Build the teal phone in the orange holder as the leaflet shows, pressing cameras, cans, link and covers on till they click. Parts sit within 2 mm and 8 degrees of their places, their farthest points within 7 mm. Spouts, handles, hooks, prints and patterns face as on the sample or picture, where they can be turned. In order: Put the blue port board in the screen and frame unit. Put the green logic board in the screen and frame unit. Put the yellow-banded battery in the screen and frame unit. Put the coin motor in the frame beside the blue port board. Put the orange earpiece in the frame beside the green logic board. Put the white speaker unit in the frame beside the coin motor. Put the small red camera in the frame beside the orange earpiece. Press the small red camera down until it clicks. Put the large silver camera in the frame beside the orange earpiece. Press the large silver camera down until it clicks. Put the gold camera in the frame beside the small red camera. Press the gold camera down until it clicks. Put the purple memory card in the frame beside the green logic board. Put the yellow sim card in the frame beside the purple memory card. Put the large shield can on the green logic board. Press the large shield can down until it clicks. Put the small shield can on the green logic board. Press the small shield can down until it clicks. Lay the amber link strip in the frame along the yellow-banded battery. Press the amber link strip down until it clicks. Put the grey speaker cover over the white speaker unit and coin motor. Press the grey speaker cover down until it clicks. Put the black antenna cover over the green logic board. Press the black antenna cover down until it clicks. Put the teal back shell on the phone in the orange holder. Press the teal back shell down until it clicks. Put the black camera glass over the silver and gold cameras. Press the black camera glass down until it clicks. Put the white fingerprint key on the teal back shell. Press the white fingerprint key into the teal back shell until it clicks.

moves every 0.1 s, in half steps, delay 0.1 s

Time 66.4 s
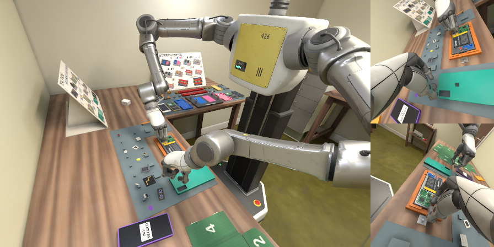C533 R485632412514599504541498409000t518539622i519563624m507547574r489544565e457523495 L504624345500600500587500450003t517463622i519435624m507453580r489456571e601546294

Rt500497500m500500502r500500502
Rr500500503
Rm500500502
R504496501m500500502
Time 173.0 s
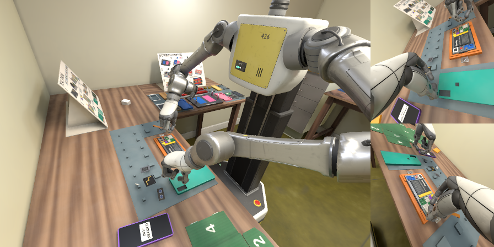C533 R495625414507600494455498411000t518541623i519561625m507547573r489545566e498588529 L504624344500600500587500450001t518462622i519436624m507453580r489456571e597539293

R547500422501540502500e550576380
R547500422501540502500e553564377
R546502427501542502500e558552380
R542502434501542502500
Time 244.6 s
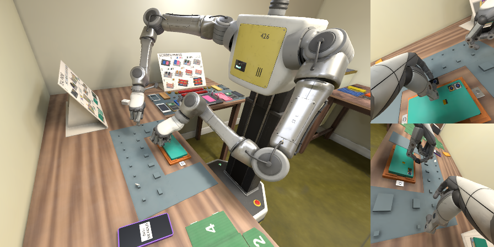C533 R454624431500600500500500400031t514518623i517584624m507547580r489544572e462515519 L485625396486598516583502556004t517464622i519434624m507453577r489457568e577599345

L495506549495498495500
L498510523497500497500
L500514508498500499500
L502510501
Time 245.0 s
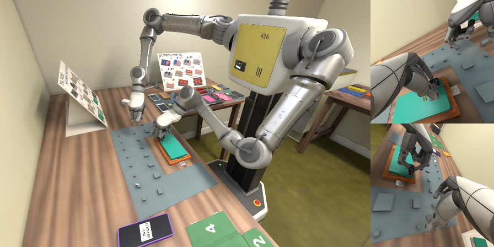C533 R454624431500600500500500400031t514518623i517584624m507547580r489544572e462515519 L483627408490599511582502558004t517464622i519434624m507453577r489457568e569600356

hold
L502498499500500500500
hold
hold
L504502499
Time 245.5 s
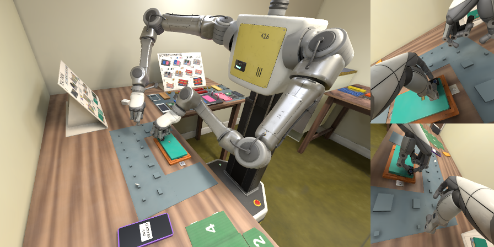C533 R454624431500600500500500400031t514518623i517584624m507547580r489544572e462515519 L483629408491599510581502558004t517464622i519434624m507453577r489457568e569600356

L504506499
L502508499500502500500
L502506499
hold
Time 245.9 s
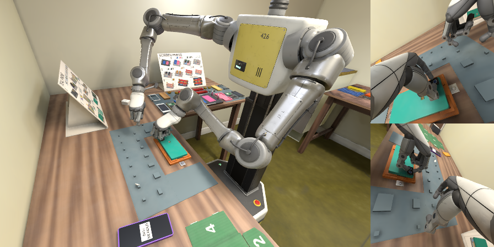C533 R454624431500600500500500400031t514518623i517584624m507547580r489544572e462515519 L483630408491599510582502558004t517464622i519434624m507453577r489457568e570601356

hold
hold
Li500501500
Lt500501500i500501500
Li500499500
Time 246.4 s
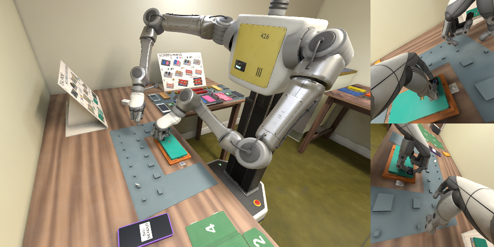C533 R454624431500600500500500400031t514518623i517584624m507547580r489544572e462515519 L483630408491599510582502557004t517464622i519434624m507453577r489457568e570601356

hold
Lt500502500i500498500
Lt500503500m500500501r500500501
Lm500500502r500500502
hold
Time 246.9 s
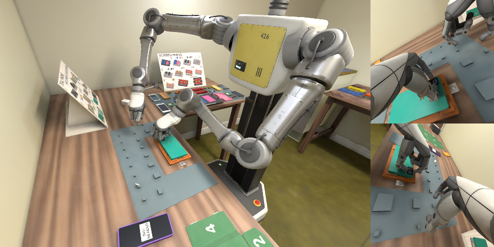C533 R454624431500600500500500400031t514518623i517584624m507547580r489544572e462515519 L483630408491599510582502557007t517466622i519432624m507453577r489457568e570601356

L502496499m500500502r500500502
L502490499
L502484499i499500500
L502480499m500500501
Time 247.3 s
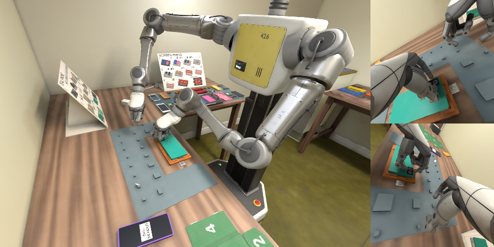C533 R454624431500600500500500400031t514518623i517584624m507547580r489544572e462515519 L483629408491599510582502557009t517467622i519432624m507453579r489457571e570601356

L502484501
L502490501
hold
hold
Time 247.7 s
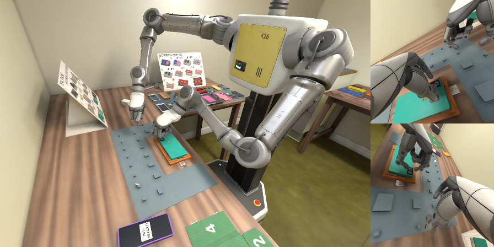C533 R454624431500600500500500400031t514518623i517584624m507547580r489544572e462515519 L483627408491599510582502557009t517467622i518431624m507453580r489457571e569600356

hold
L503500497t500497500i500504500
L503504495t501495500i501505500
L505504495502500499500i501505500
L505504495t501495500i501505500
L505504496t501495500i501505500
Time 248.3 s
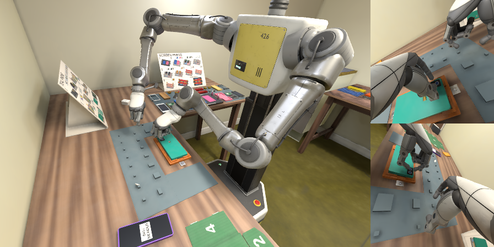C533 R454624431500600500500500400031t514518623i517584624m507547580r489544572e462515519 L483628408491599511582501557003t517463622i519435624m507453580r489457571e570600356

L505506496t501495500i500505500
L503506497t501495500i500505500
L501508498t501495500i500505499
L502508499t500499500i500502499
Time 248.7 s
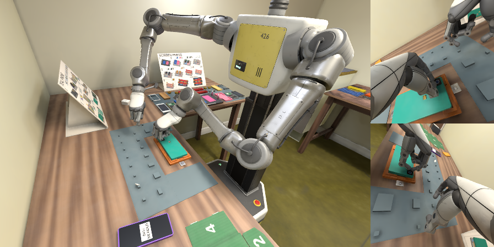C533 R454624431500600500500500400031t514518623i517584624m507547580r489544572e462515519 L484629407491599511582501557000t518458622i519441624m507453580r489457571e571601356

L504508499t500496498i501505497m500500499r500500499
L504510499t500497499i500504499m500500497r500500497
L504512499t500494498i501506498m500500496
L504514499t501491497i502509496r500500497e499498496
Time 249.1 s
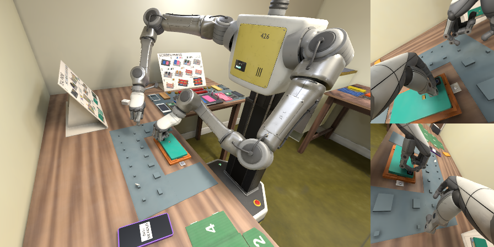C533 R454624431500600500500500400031t514518623i517584624m507547580r489544572e462515519 L484630407491599511582501557000t519456621i520444623m507453579r489457570e571601356

L504518499t501491497m500500497r500500497
Lt501491497m500500497r500500497
L504514499501500498500t501491498m500500497r500500497
Lt501491498m500500497r500499497
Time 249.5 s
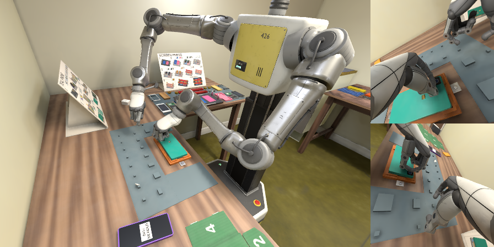C533 R454624431500600500500500400031t514518623i517584624m507547580r489544572e462516519 L484631407491599511582501557000t519455621i521445622m507453575r489457566e571601355

L504514501t500491498m500500497r500499497
L504512501t500491498m500500497
L504494501t500496499i500504499m500500501r500501501
L502478499498502499500t499504501i499496501m500500506r500501506
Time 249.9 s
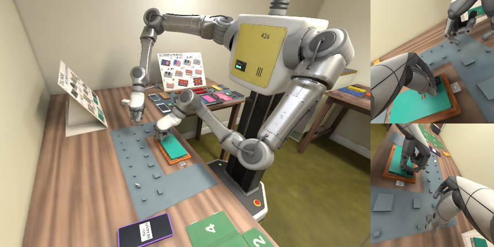C533 R454624431500600500500500400031t514518623i517584624m507547580r489544572e462516519 L484631407491599512582501557000t519455621i521444622m507453571r489456562e571601355

L499468488491510498500t498509501i498491501m500499508
L495470474483520499500i498491501m500500507r500500506
L490480451474532497500m500500502r500500504e476456438
L487492431467544495500i499497500m500500502
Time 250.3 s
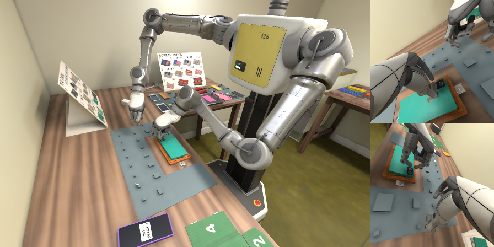C533 R454624431500600500500500400031t514518623i517584624m507547580r489544572e462515519 L483626404493600506586503551001t518462622i519437624m507453578r489457568e568598352

L485498415463550494500t500501500
L483500409461550494500
L482498407461550494500
L485498409462550496500e500426419
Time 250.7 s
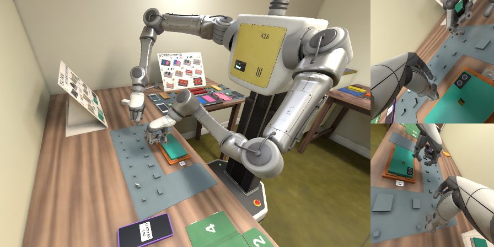C533 R454624431500600500500500400031t514518623i517584624m507547580r489544572e462515519 L480625390496599485597508523005t517464622i518434624m507453580r489457571e566586335

L485500409463548496500
L484500407463548494500
L486502406463550494500
L487502410463548496500
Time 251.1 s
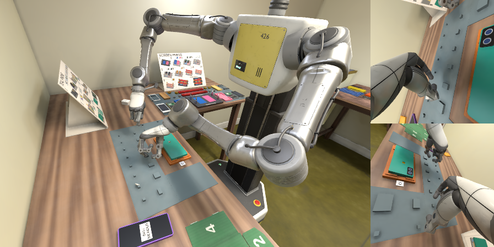C533 R454624431500600500500500400031t514518623i517584624m507547580r489544572e462515519 L476625370489591460599505486005t517464622i518434624m507453580r489457571e567571319

L490510426468542497500e510446460
L493518446474534497500
L498522471482524497500
L501522489489516497500
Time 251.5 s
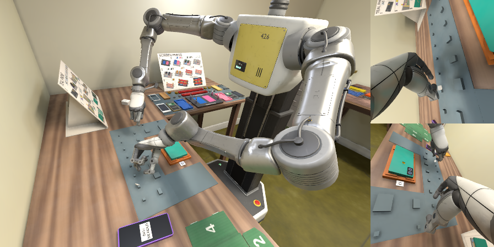C533 R454624431500600500500500400031t514518623i517584624m507547580r489544572e462515519 L473627352477579444589494454005t517464622i518434624m507453580r489457571e569560311

L504514499
L504504501498502501500
hold
L502498501
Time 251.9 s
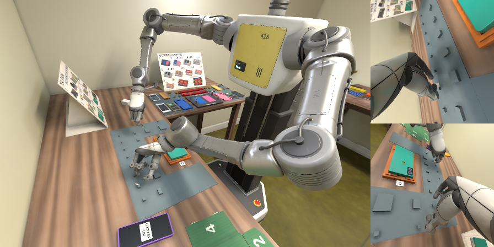C533 R454624431500600500500500400031t514518623i517584624m507547580r489544572e462515519 L472630349472575440584489447005t517464622i518434624m507453580r489457571e569560310

L500500500
L498508492
L496516487
L496518485
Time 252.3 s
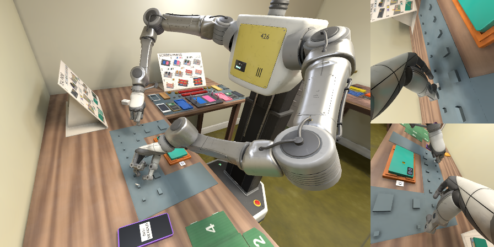C533 R454624431500600500500500400031t514518623i517584624m507547580r489544572e462515519 L472631349472575440584489447005t517464622i518434624m507453580r489457571e569561311

L496516487
L499512490
L500508494
L501504498500498500500
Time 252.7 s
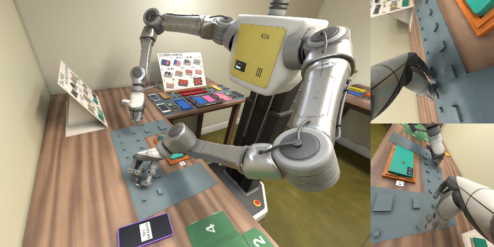C533 R454624431500600500500500400031t514518623i517584624m507547580r489544572e462515519 L471635346472575440584489447005t517464622i518434624m507453580r489457571e570562311

L501500498
hold
hold
Lt500496500i500503501
Lt501495500i501504501
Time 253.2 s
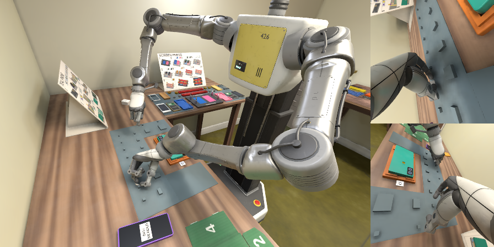C533 R454624431500600500500500400031t514518623i517584624m507547580r489544572e462516519 L471635346473575440584489447005t517464622i518434623m507453580r489457571e570563312

Lt501495500i501505500
Lt501494500i501506500
Li500506500
Lt501494500i500505500
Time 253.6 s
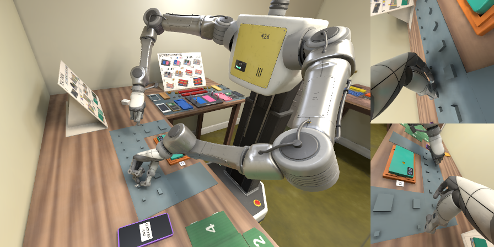C533 R454624431500600500500500400031t514518623i517584624m507547580r489544572e462516519 L471635346473575440584489447000t518461623i519440624m507453580r489457571e570563311

Lt501494499i500504499
Lt501493499
Lt500497499
Lt500496498i500502499m500500498r500500499
Lm500500497r500499498
Lm500500497r500500497
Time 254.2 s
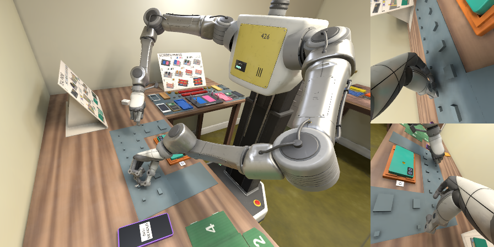C533 R454624431500600500500500400031t514518623i517584624m507547580r489544572e462516519 L471635346473575440584488448000t518460623i520445623m507453580r489457571e570563311

Lr500500498
Lt500498500m500500499r500500498
Lt500499500i500499500r500500499
Lt499502500i499496500m500500501r500500501
Lt499505500i499491500m500500502r500500503
